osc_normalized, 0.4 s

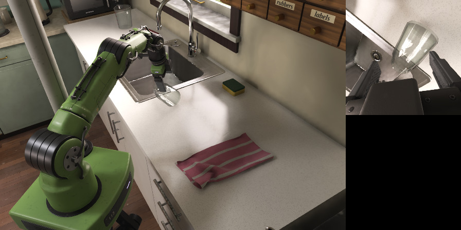R 79 628 117, 3 34 -94, 2 -94 -34, 94. Camera 469 -362 755, -28 74 -62, 95 29 -7

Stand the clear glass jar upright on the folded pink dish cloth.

[-0.067, -0.041, -0.069, 0.023, 0.071, -0.597, -1.00]
